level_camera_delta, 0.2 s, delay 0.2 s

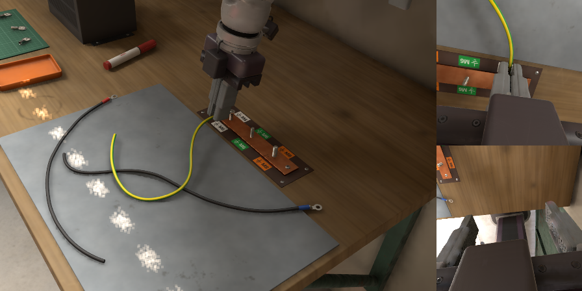R 296 247 643, 0 100 0, 76 0 65, 94. L 21 469 644, -17 98 -5, -62 -7 78, 6. Camera 508, 3 65 76, 100 -4 0

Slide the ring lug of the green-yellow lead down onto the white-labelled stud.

R500500500 L500503500500500500494
